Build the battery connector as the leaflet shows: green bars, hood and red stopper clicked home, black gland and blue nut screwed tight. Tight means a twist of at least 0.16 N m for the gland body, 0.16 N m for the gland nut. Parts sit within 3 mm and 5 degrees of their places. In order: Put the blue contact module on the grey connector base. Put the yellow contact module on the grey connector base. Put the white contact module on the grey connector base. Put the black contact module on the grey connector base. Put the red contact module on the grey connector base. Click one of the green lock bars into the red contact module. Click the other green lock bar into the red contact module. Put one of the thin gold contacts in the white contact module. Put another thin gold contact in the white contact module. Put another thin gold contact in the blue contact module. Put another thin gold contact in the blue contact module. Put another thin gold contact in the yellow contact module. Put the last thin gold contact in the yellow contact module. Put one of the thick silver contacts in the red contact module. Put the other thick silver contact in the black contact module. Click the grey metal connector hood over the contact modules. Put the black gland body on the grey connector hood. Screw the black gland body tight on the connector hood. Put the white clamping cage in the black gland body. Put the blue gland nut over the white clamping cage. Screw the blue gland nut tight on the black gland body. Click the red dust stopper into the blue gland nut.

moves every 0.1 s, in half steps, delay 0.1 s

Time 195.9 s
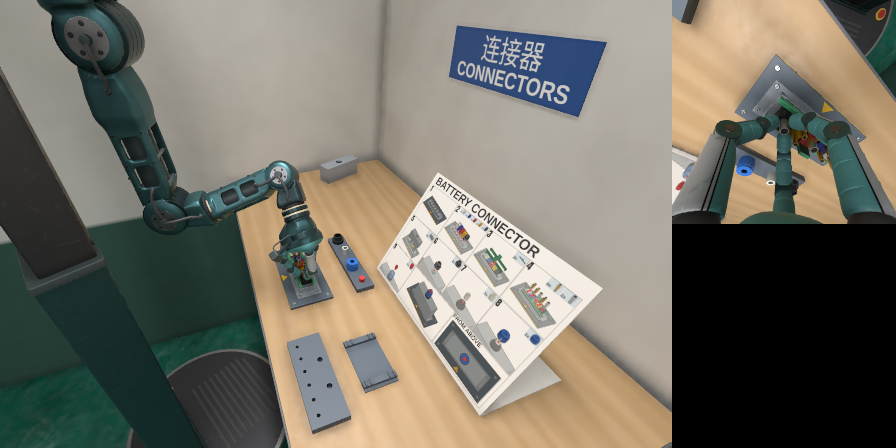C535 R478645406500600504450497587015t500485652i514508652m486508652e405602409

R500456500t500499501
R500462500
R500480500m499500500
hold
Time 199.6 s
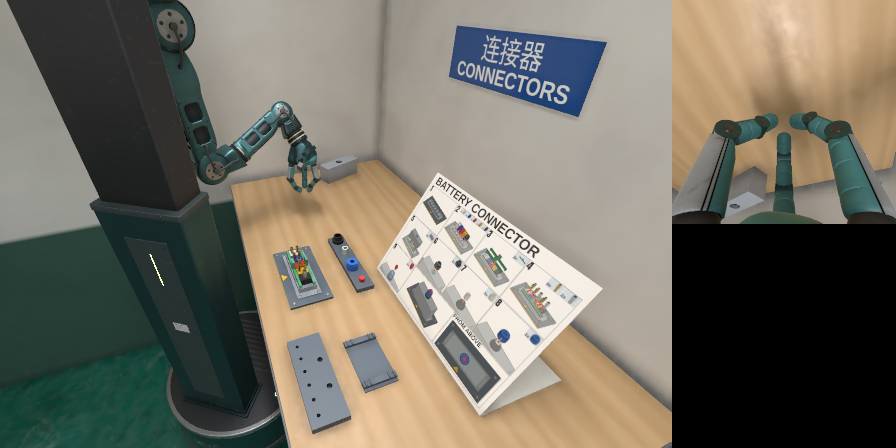C535 R471637500498600503412497548018t500483653i515508652m485508652e409601467

hold
hold
hold
hold
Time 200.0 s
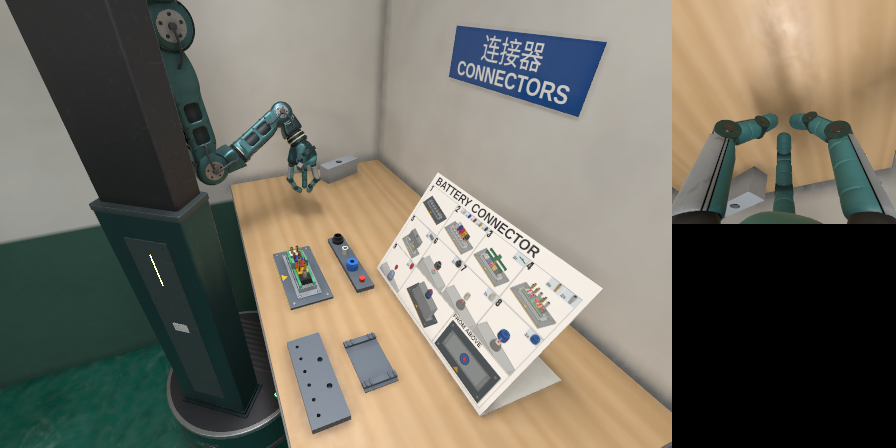C535 R471637500498600503412497548018t500483653i515508652m485508652e409601467

R505496511500496500500t500498500i502501500m498501500
R513492527500492500500t500492500i507504500m493504500
R521492545499488498500t500487500i512507500m488507500
R526494554499484498500t500483500i515509500m485509500
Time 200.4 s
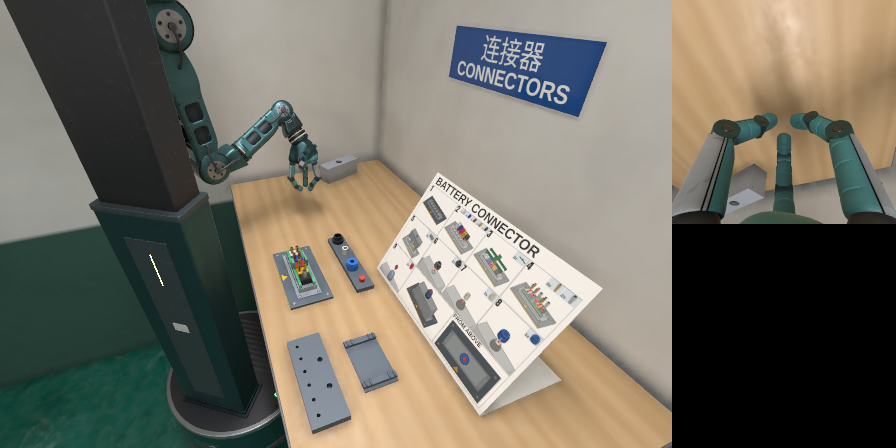C535 R472636502498600503411497546022t500480653i516509652m483510652e411601469

R527496556500482500500t500482500i516509500m484509500
R527496556500484500500t500482499i517510500m484509500
R527498556499484498500t500483499i517510500m484509500
R527500556499482498500t500487500m487507500
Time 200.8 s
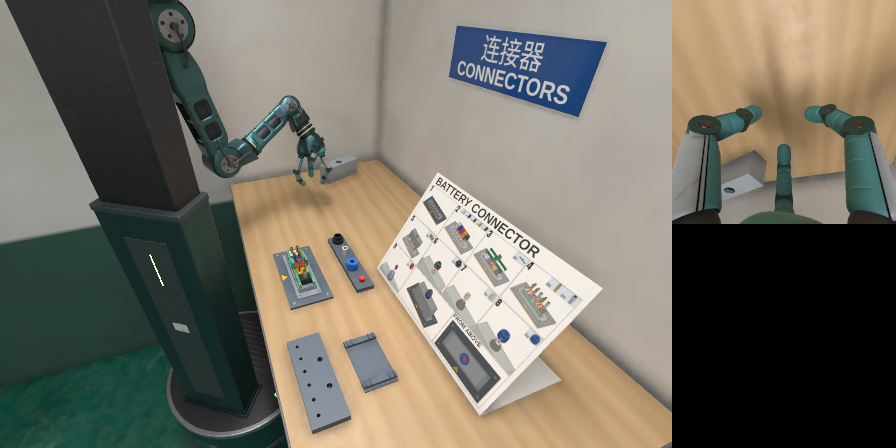C535 R478635514498600502406497535064t500459653i534520653m466520652e418600476

R527500558502482499500
R529498557502484499500i503502500
R528498555499484498500t500499500
R527500556499484498500
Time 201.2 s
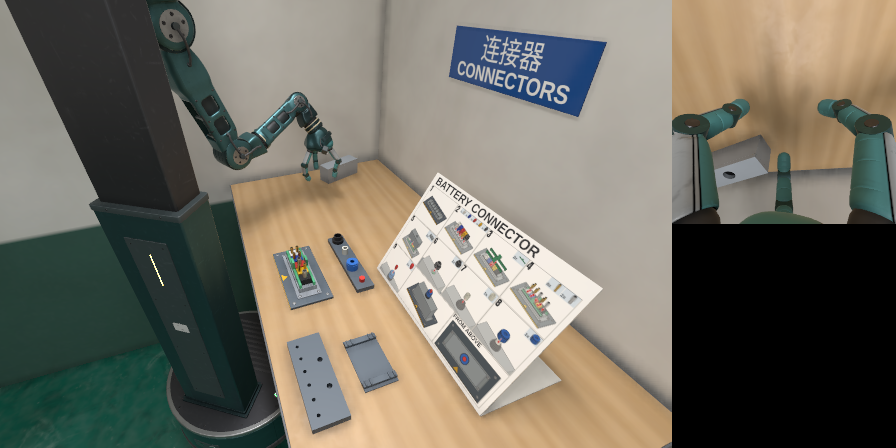C535 R484635526498600502403498523091t500446653i546527653m454527652e424597484

R527500556502484499500
R527500558502482499500
R527502558499482498500
R527502558499484498500
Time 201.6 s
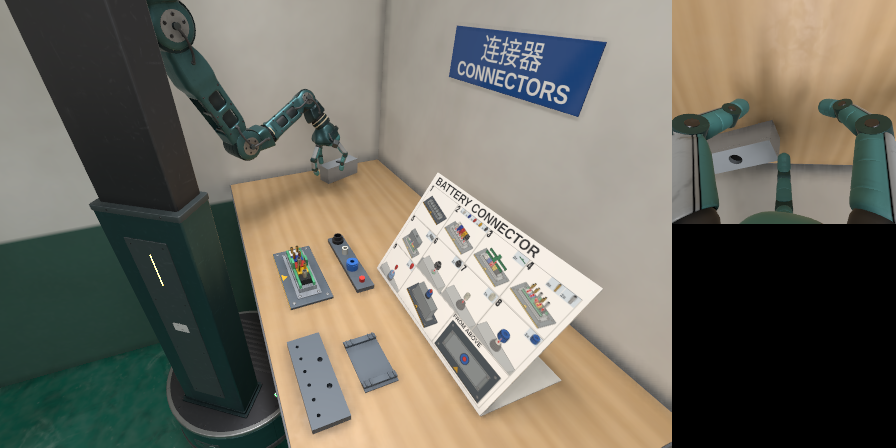C535 R490635537499600501401499511091t500446653i547527653m453527652e430593491

R528502555502484499500
R528502555502482499500
R527504556499482498500
R527504556499484498500
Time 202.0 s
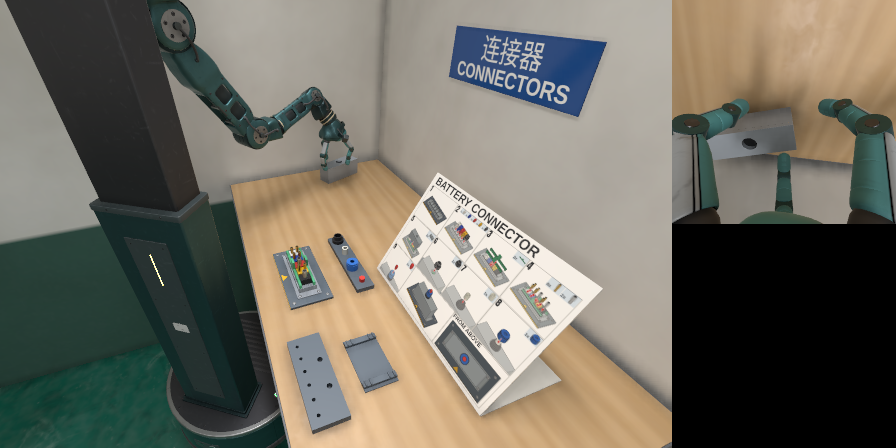C535 R496636549499600501400499499091t500446653i547527653m453527652e436588499

R527506556501484497500
R525508552502484499500
R518508538500490500500
R510506522500494500500
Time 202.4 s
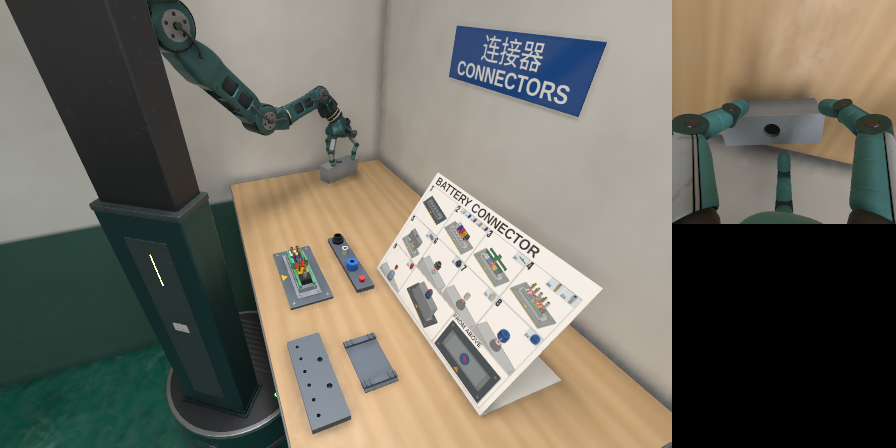C535 R501637561500600500401500487091t500446653i547527653m453527652e442580508

R504504509
R502502504
hold
hold
